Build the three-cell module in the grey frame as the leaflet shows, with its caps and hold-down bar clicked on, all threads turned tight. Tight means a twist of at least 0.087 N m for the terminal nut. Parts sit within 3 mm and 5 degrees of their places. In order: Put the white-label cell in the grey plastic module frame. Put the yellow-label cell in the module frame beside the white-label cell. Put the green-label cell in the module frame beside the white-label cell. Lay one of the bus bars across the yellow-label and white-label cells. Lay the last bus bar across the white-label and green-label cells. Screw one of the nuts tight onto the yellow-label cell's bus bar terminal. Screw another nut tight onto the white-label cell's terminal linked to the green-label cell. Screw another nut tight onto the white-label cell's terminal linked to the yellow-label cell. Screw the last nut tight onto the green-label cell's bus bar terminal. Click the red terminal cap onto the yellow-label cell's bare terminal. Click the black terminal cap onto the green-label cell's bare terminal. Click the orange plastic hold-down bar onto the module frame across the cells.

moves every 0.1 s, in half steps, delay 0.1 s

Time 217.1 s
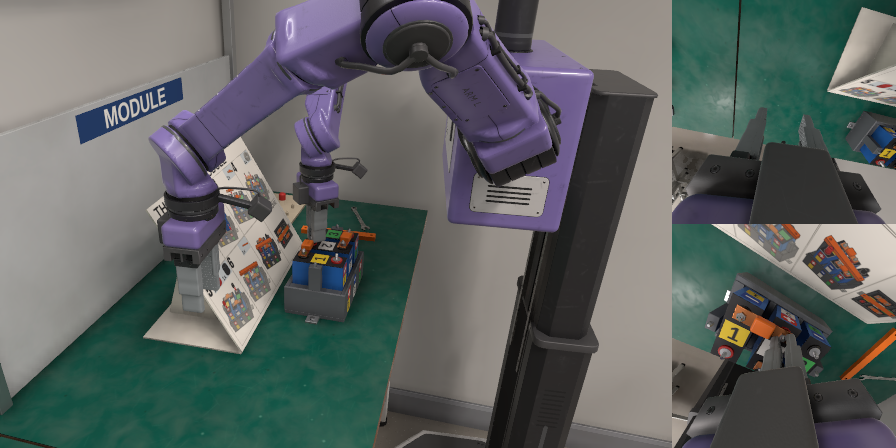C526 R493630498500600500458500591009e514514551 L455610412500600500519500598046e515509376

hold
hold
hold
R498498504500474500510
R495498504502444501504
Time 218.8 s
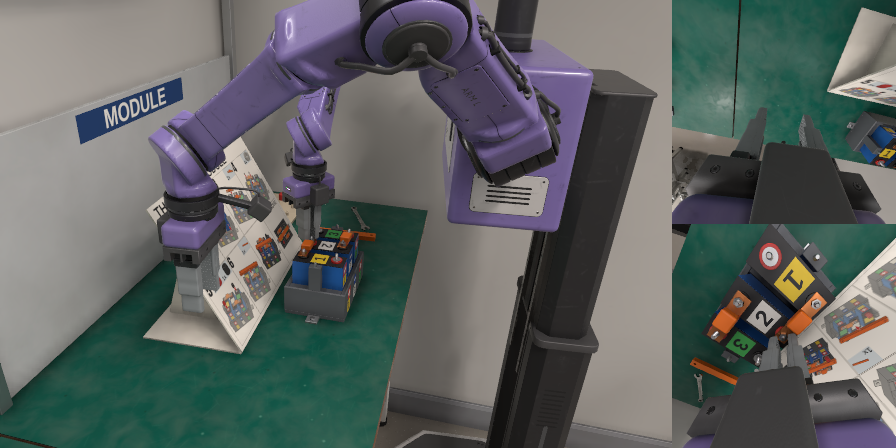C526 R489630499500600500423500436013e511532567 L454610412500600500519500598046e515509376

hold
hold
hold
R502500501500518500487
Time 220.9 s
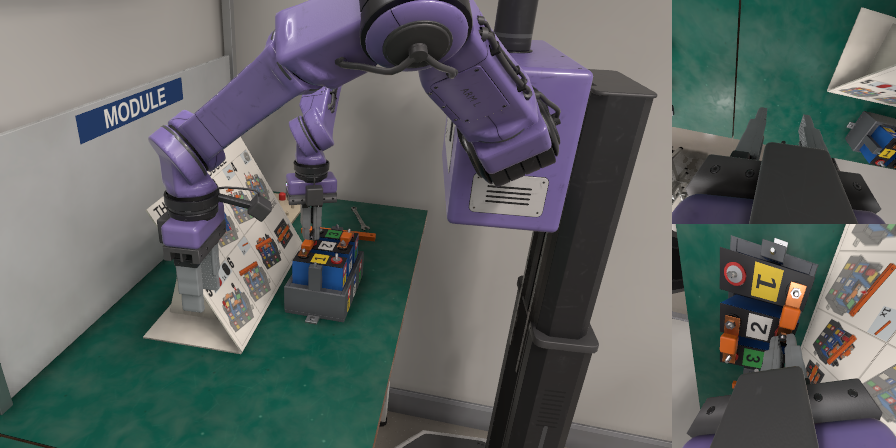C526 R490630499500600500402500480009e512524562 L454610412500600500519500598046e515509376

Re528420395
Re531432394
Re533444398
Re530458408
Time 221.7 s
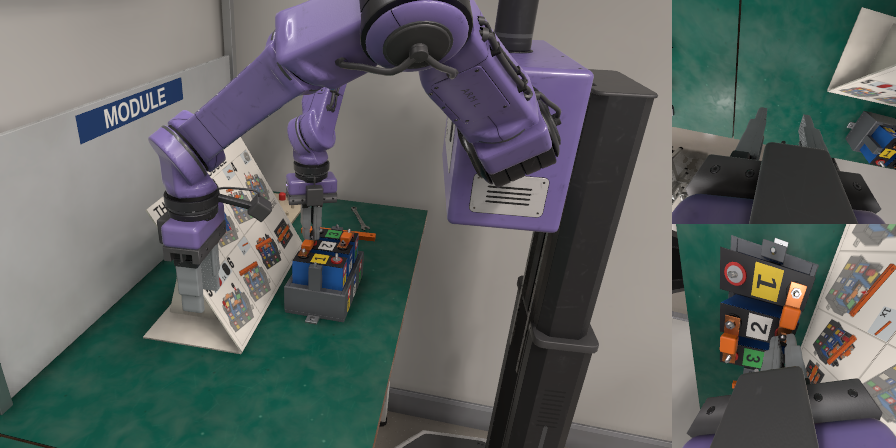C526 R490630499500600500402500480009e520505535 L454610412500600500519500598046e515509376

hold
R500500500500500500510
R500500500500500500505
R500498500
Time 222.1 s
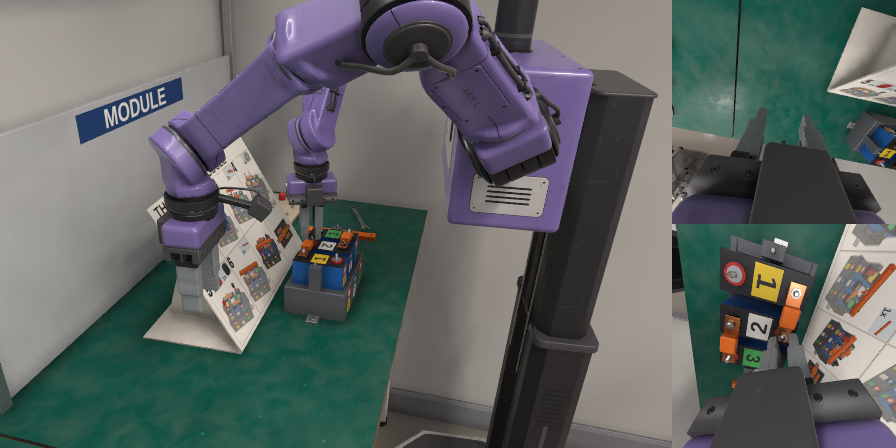C526 R490630499500600500402500480019e520505535 L454610412500600500519500598046e515509376

R500490500
R500480504500502500500
R499468520500510500500
R496462543500522500500
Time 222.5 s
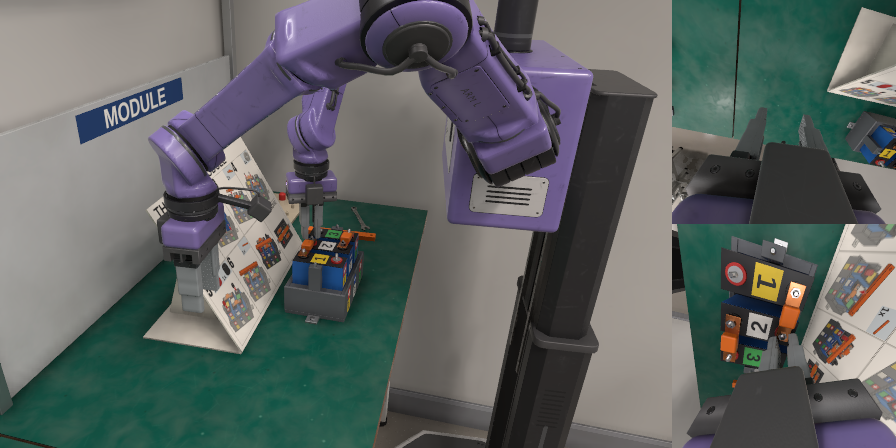C526 R490629499500600500402500480014e521504535 L454610412500600500519500598046e515509376

R491470579500540500500
R485484612500558500500
R481500637500570500500
R480510650500578500500
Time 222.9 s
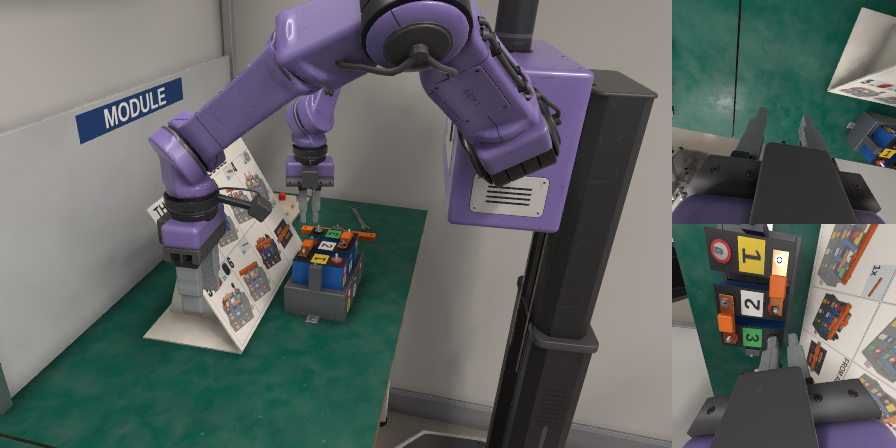C526 R489624509500600500400500499014e524500542 L455610412500600500519500598046e515509376

R479516656500580500500
R481520657500582500500
R480524659500582500500
R480528659500582500500
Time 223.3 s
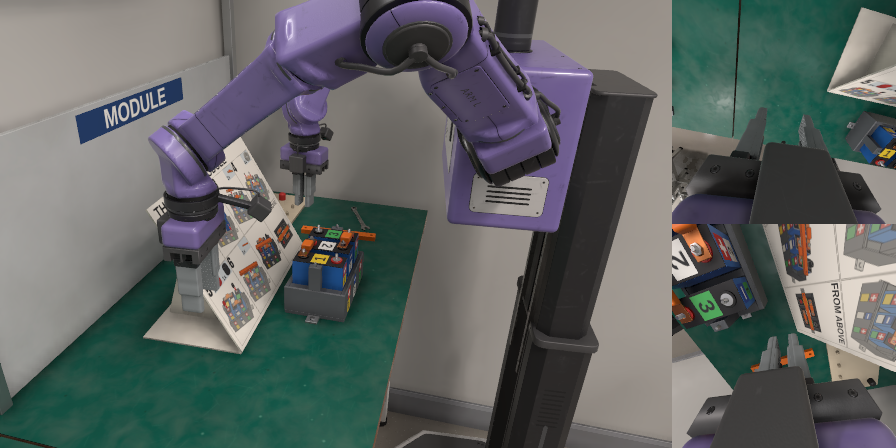C526 R485626534500600499409500541014e526500552 L454610412500600500519500598046e515509376

R480530659503580499500
R480532659503580499500
R481534657503580499500
R479536656502580501500
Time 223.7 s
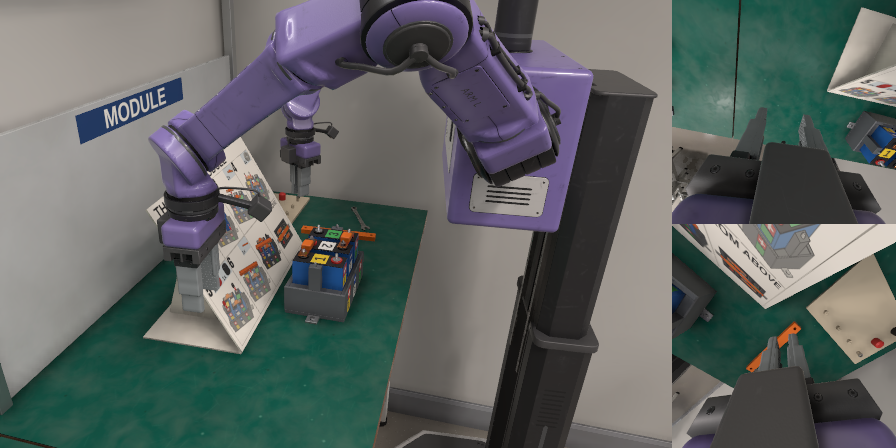C526 R482631559500600499437501577014e526504563 L454610412500600500519500598046e515509376

R479538656502580501500
R480538654502580501500
R482540651500576500500
R482540642500572500500
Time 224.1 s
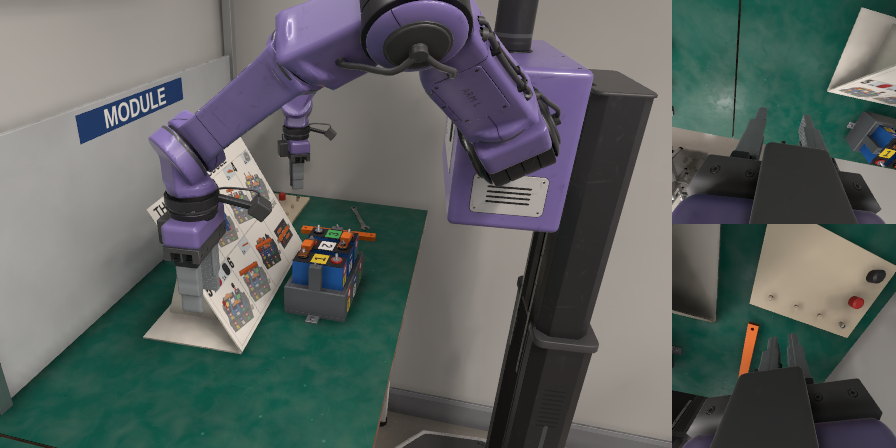C526 R478637584500600500477500597014e524512573 L454610412500600500519500598046e515509376

R485538623502562501500
R487534602502552501500
R490528571502536501500
R495522545502524501500
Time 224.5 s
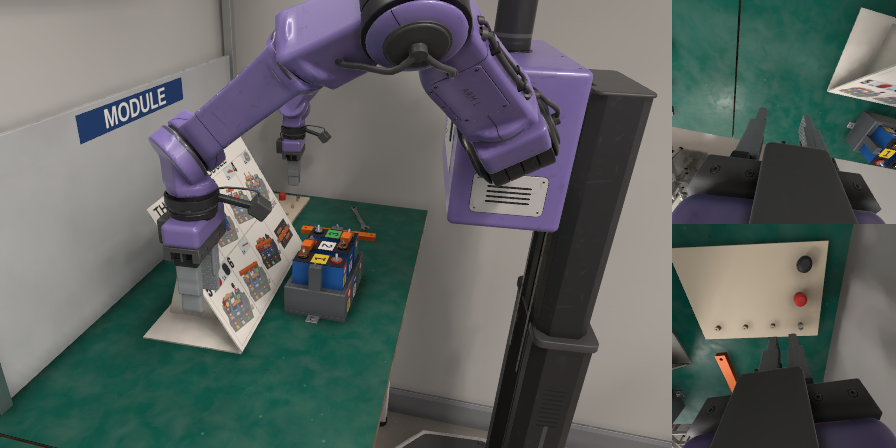C526 R475643605500600499514501599014e523523581 L454610412500600500519500598046e515509376

R497514523
hold
hold
hold
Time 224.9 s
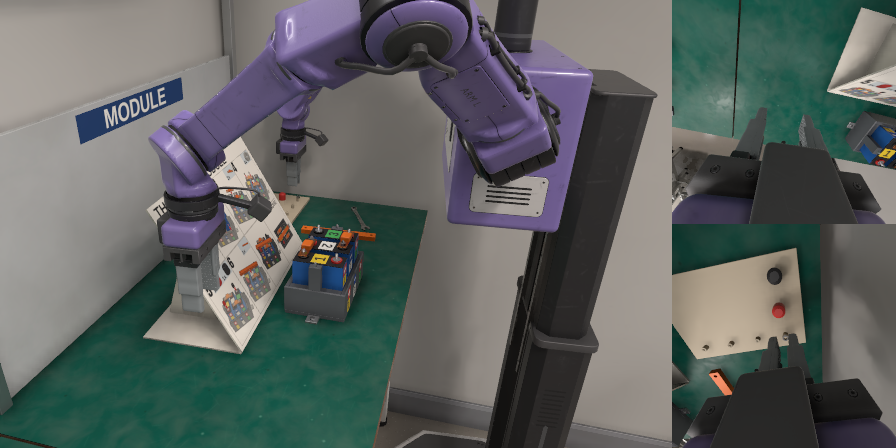C526 R475646611500600500524500597014e522528583 L454610412500600500519500598046e515509376

R504504497500500500509
R511508497
R523520491500502500500
R532530490
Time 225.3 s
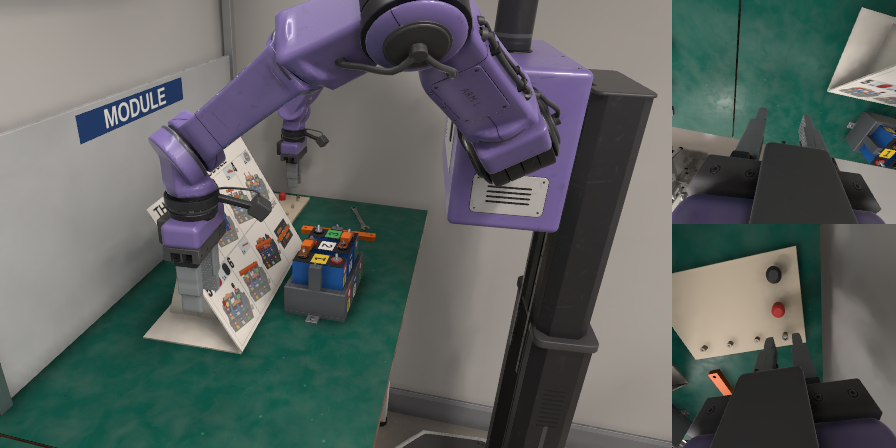C526 R476647611500600500524500597023e522528583 L454610412500600500519500598046e515509376

R530538491
R522542493
R511536497
R505530498
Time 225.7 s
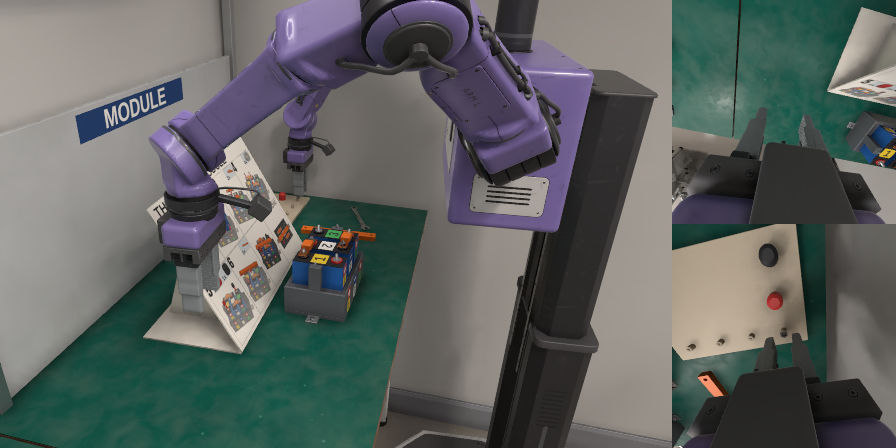C526 R480653609500600500525500597023e522529583 L455610412500600500519500598046e515509376

hold
R502508501
hold
hold
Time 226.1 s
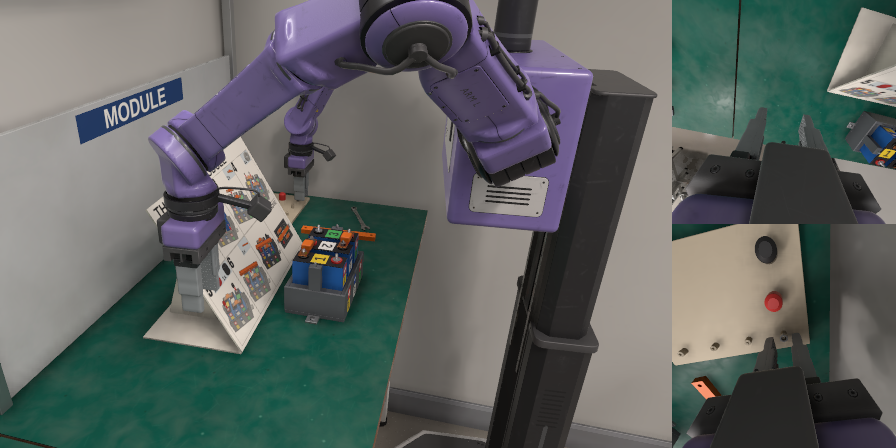C526 R480656609500600500525500597023e521532584 L454610412500600500519500598046e515509376

hold
hold
R500500500500500500485
hold
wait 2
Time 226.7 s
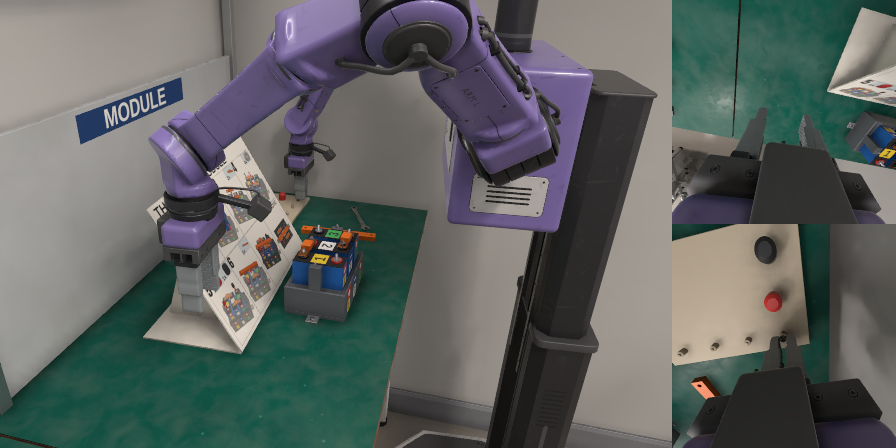C526 R480656609500600500525500597009e521532584 L454610412500600500519500598046e515509376

R500494500500500500497
R500486500500500500505
R503472490500494500500
R507458474500486500500
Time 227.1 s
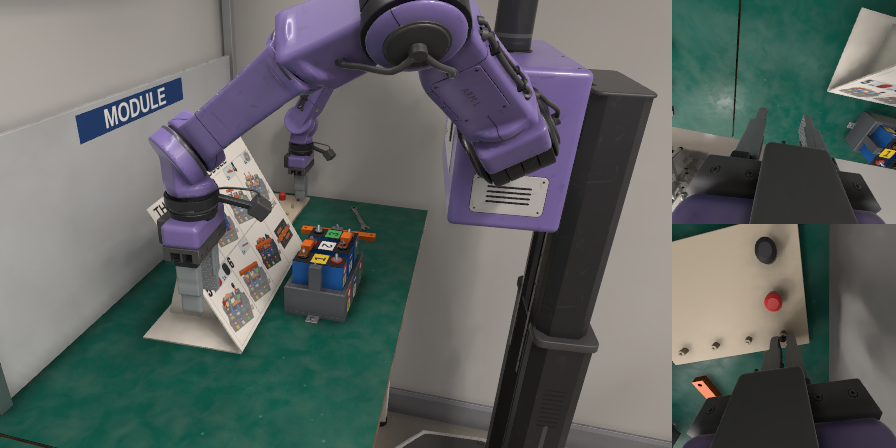C526 R480655609500600500525500597009e521531584 L454610412500600500519500598046e515509376

R514446447500468500500
R525440414500448500500
R533440384500430500500
R538442362500416500500
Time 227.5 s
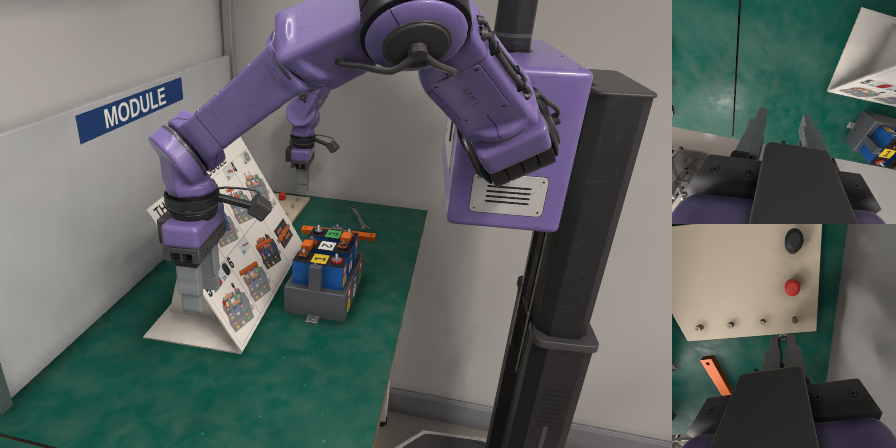C526 R482647603500600500511500599009e523522581 L454610412500600500519500598046e515509376

R542446350498410499500
R544452342499404497500
R545456341499404497500
R546458339501402498500
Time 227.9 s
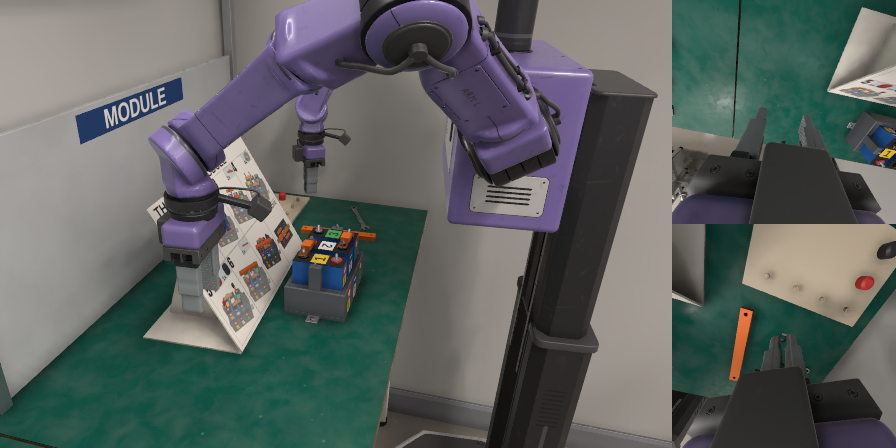C526 R488638580499600500464500593009e526509572 L454610412500600500519500598046e515509376

R546460339500402500500
R547464337498400499500
R547466337498400499500
R547470337498400499500
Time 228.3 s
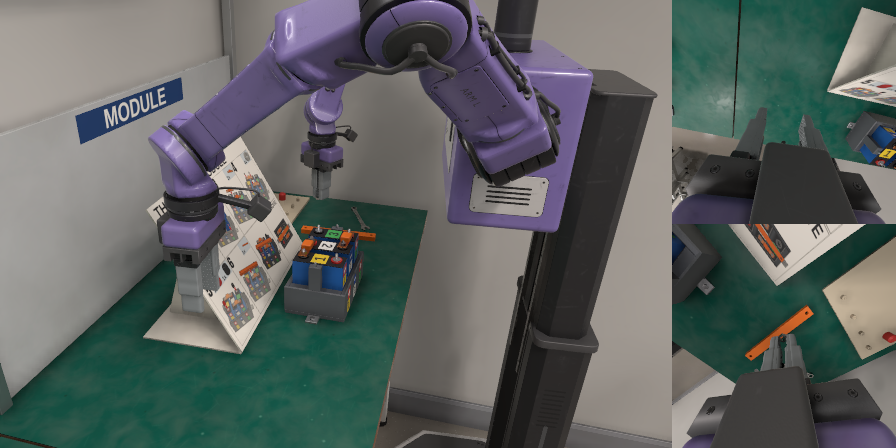C526 R496632554499600501420499561009e529499558 L454610412500600500519500598046e515509376

R546472339498402499500
R545476341498404499500
R543480353498412499500
R535486372498422499500
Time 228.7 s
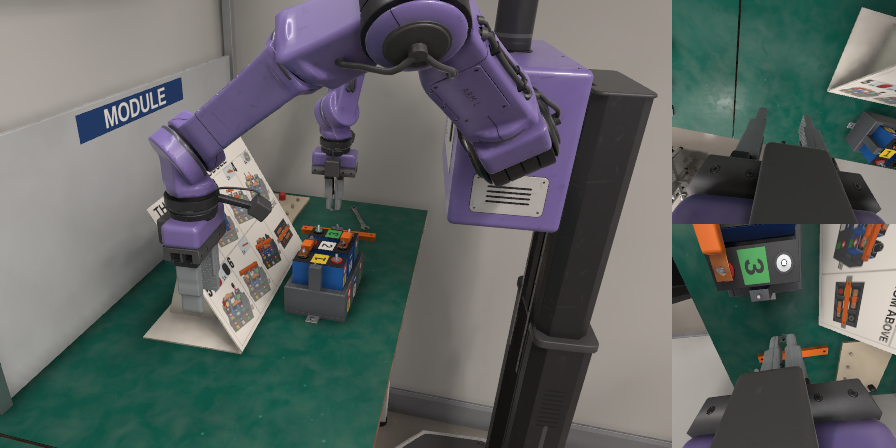C526 R503627528500600500401500510009e531495546 L454610412500600500519500598046e515509376

R528494399498438499500
R519500429498456499500
R512504456498474499500
R506504476
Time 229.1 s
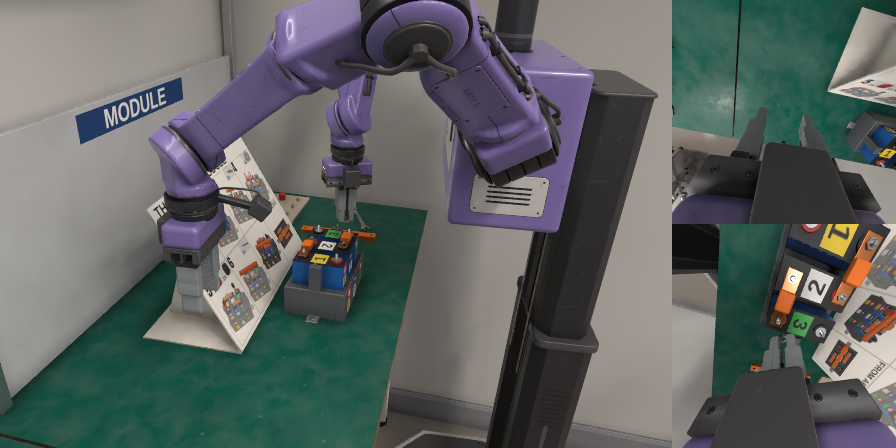C526 R508625511500600500404500472009e531494538 L455610412500600500519500598046e515509376

R503502490
hold
hold
hold
hold
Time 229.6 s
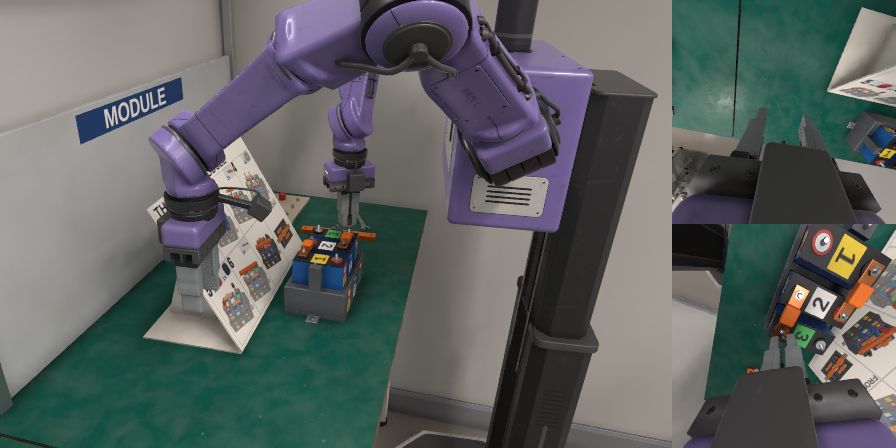C526 R509626508500600500406500467009e530495536 L454610412500600500519500598046e515509376

R502502501
R502506501
R502510501
R502512501
R500514500
R500514500
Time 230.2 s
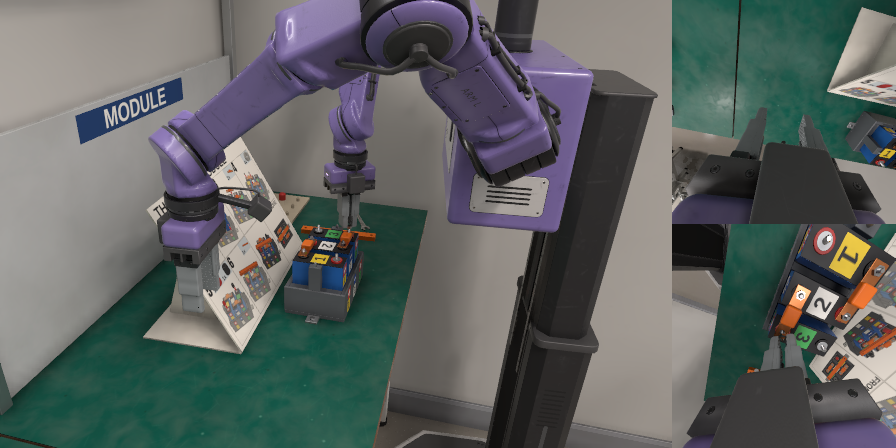C526 R509627508500600500406500467009e530495535 L454610412500600500519500598046e515509376

R500512500
R500508500
hold
R500500500
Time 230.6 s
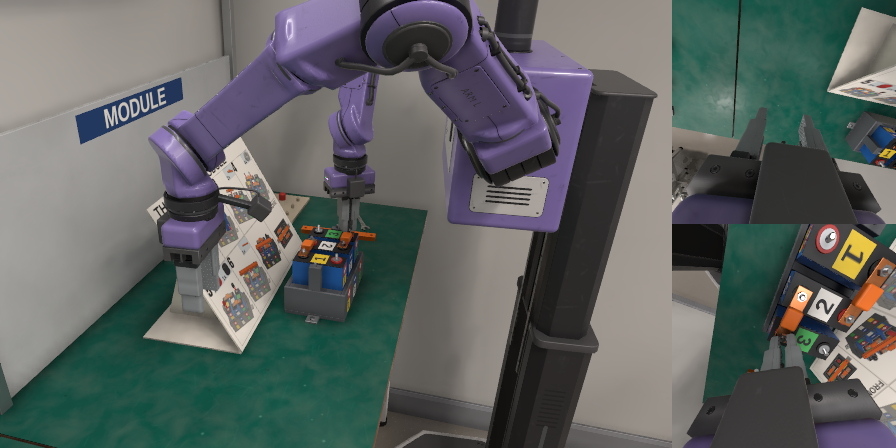C526 R509629508500600500406500467009e528497534 L454610412500600500519500598046e515509376

hold
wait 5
Re493504517
Re486512540
Re477520565
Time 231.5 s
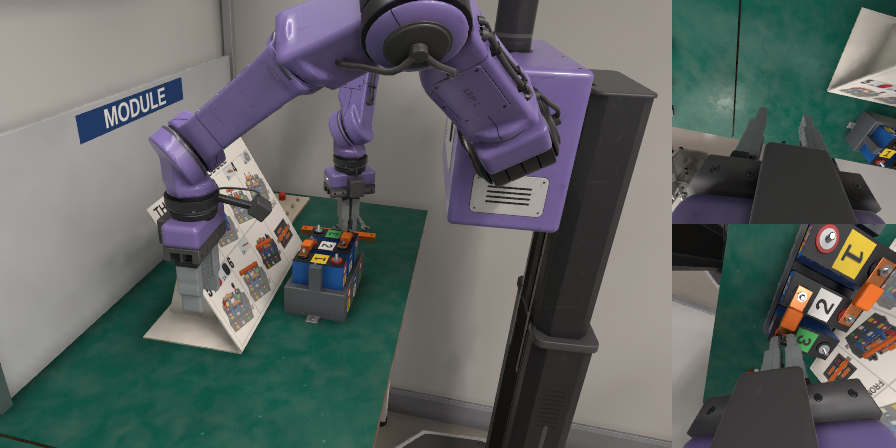C526 R509629508500600500406500467009e528497534 L454610412500600500519500598046e515509376

Re471530582
Re468540596
Re468552605
R502500501499518502500e476544585
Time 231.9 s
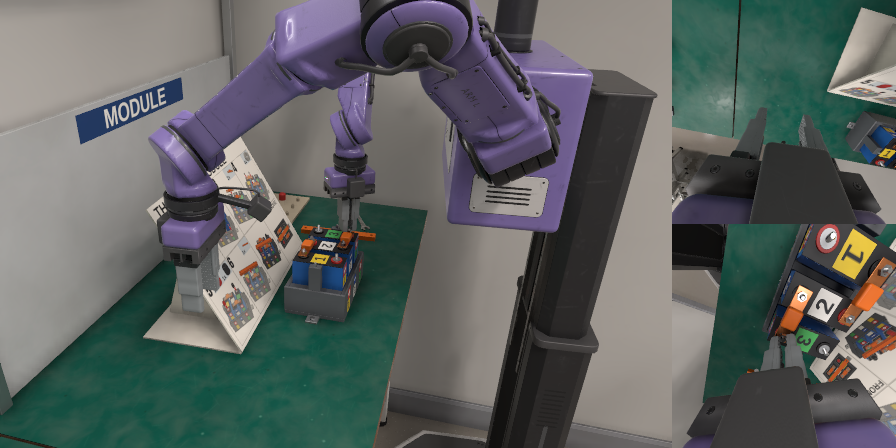C526 R509629508500600500406500467009e524500545 L454610412500600500519500598046e515509376

R504500500499550502500
R506500501499586502500
R512500499500616500500e515470445
R513502498500636500500e523464426
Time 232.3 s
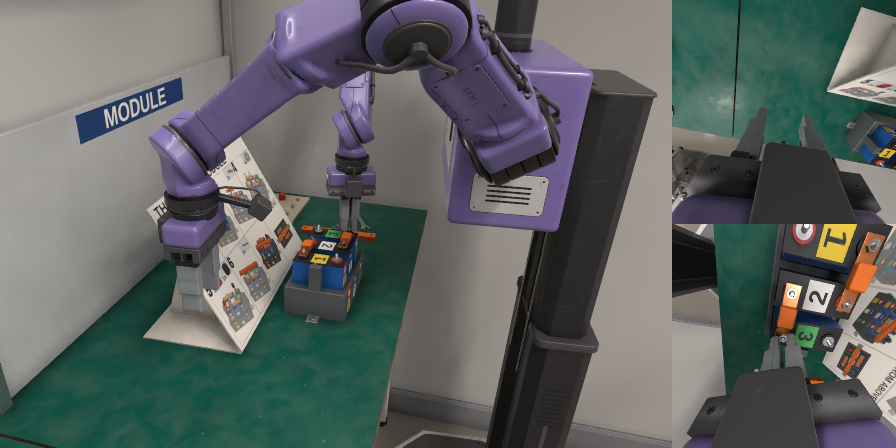C526 R510629508499600500400499496009e522504553 L455610412500600500519500598046e515509376

R512502495500646500500e526464416
R511502492498650499500e530468412
R509502491498650499500e529474414
R507502490498624499500e524482432
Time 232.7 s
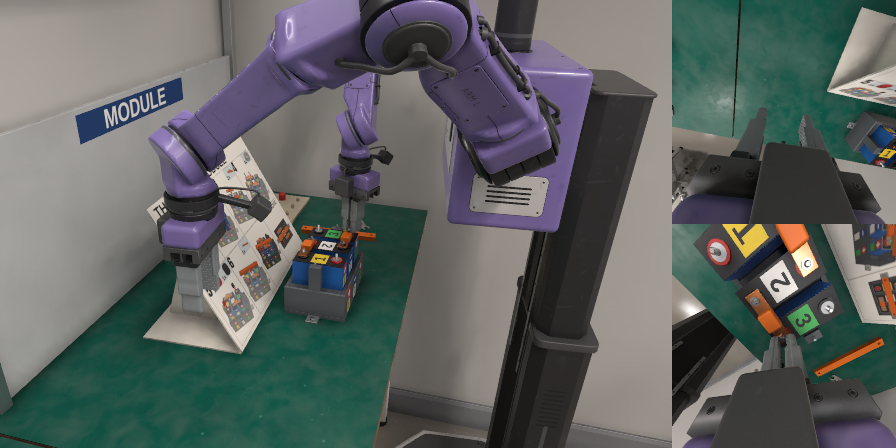C526 R512629507499600500428499569009e526498541 L454610412500600500519500598046e515509376

R504502493500580500500e516490456
R502502496
hold
hold
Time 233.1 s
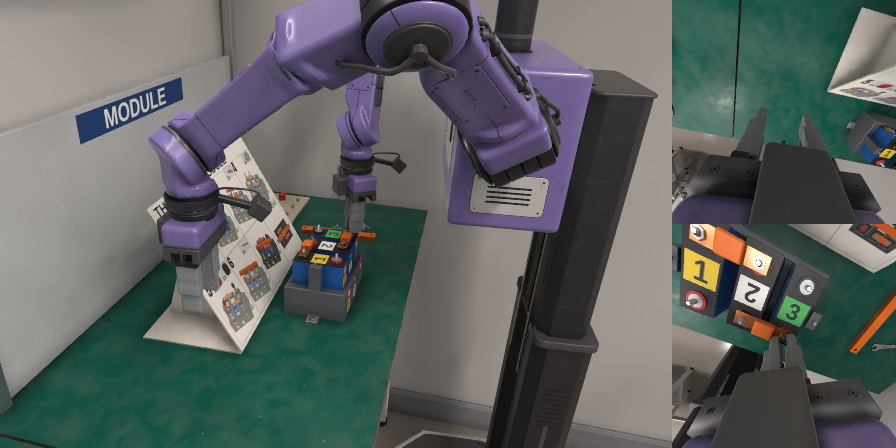C526 R512629506499600501465499594009e530496532 L454610412500600500519500598046e515510376

hold
R499502502500472500510
R498502504500442500504
R497502501498404499500
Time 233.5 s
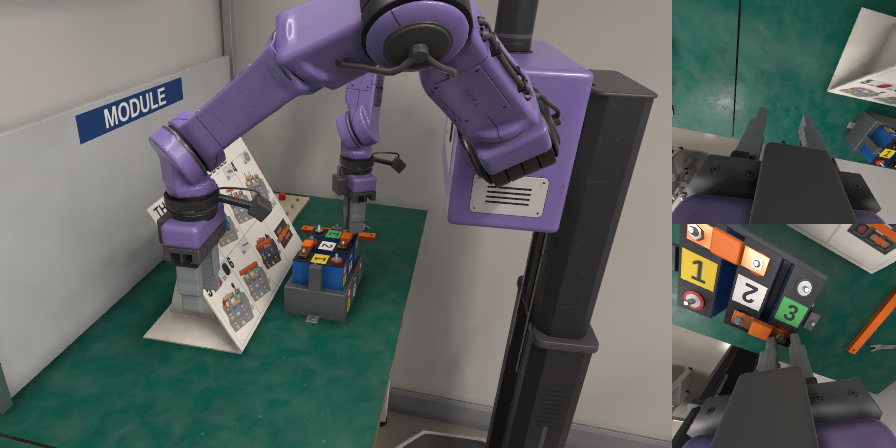C526 R512629507499600501460499592018e530496532 L454610412500600500519500598046e515510376

R496500503501376498500e470522575
R490498506500358500500
R487498507500352500500
R487500504500350500500
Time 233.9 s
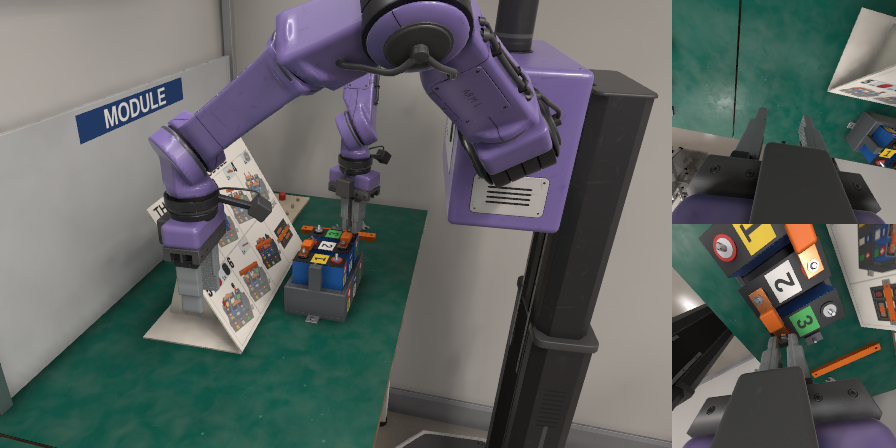C526 R512629507500600500412500548013e526499542 L454610412500600500519500598046e515509376

R487500502502350501500e474548584
R488500498502350501500e478550577
R488498498502358501500e481550567
R490498497500396500500
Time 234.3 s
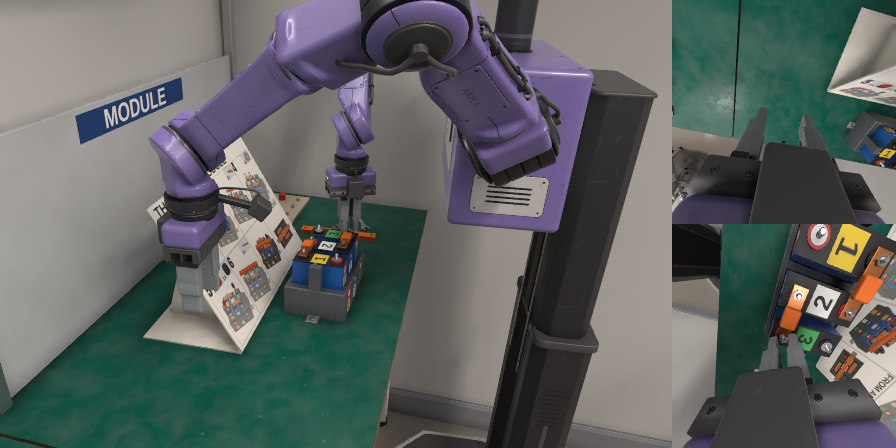C526 R510629508500600500406500466013e521506556 L454610412500600500519500598046e515510376

R494500499500442500500
hold
hold
hold
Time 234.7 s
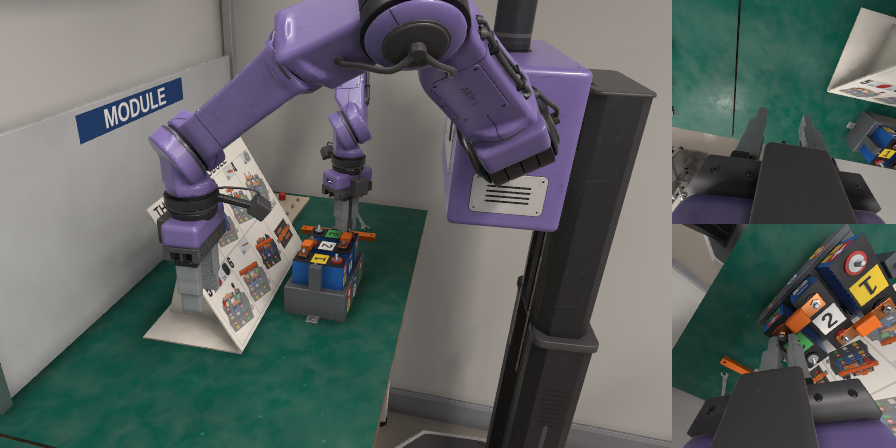C526 R508629508500600500423500436013e519511562 L454610412500600500519500598046e515509376

hold
R504500500500528500495
R507500499500558500500
R509500500500596500500
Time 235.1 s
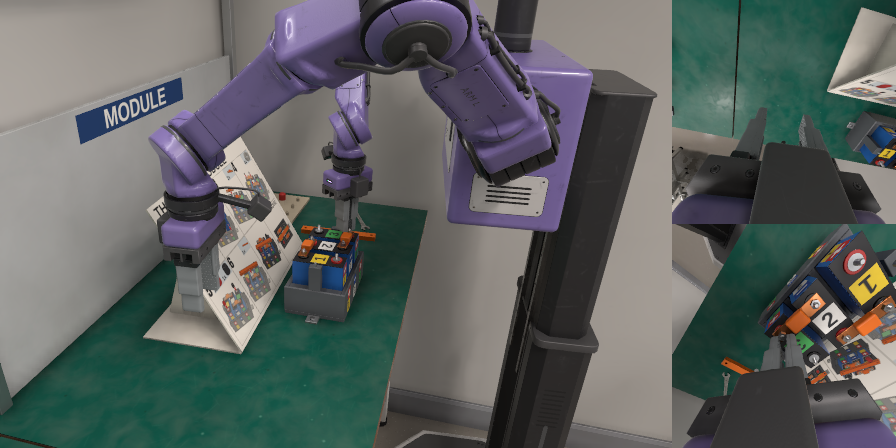C526 R508629508499600500420500441009e520511561 L454610412500600500519500598046e515509376

R511500501497622501500e516460448
R513500500497640501497e520456436
R514500498497648501500e525456427
R512500495498650499500
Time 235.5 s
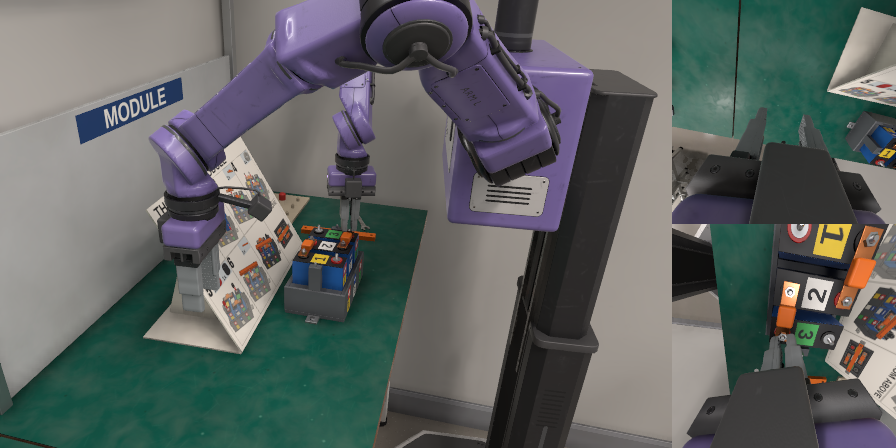C526 R510629508499600500400499502009e522504553 L455610412500600500519500598046e515509376

R511500492498650499500
R509500491500650500500
R506500489500644500500
R502500492500606500500
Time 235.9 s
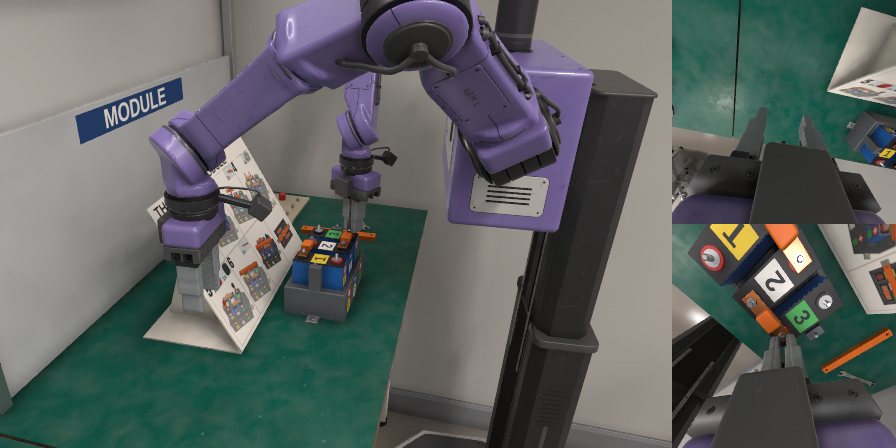C526 R513629507500600500435500576009e527498539 L455610412500600500519500598046e515509376

hold
hold
R496500500499506502500
hold
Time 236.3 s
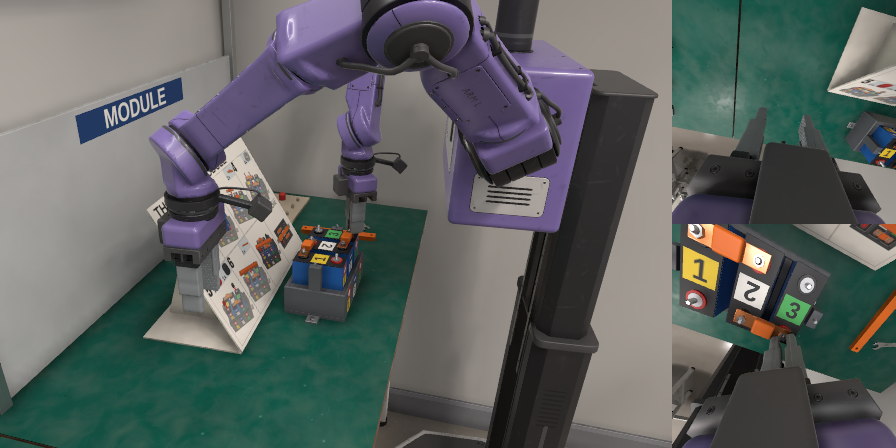C526 R513629506500600500466500594009e529496532 L455610412500600500519500598046e515509376

hold
hold
R496500503500472500504
R495500504500442500500e486508536
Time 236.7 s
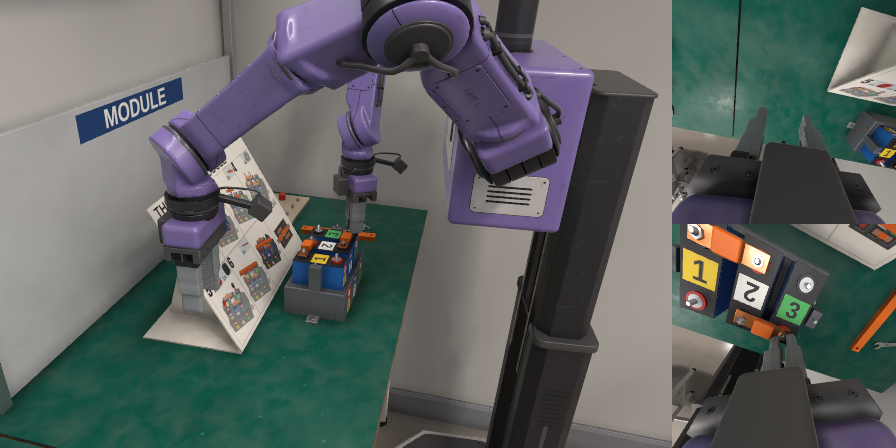C526 R513629506500600500466500594009e529496532 L455610412500600500519500598046e515509376

R495500506500404500500
R494500508500378500500
R491500509500360500500
R487498507502352501500e470540592
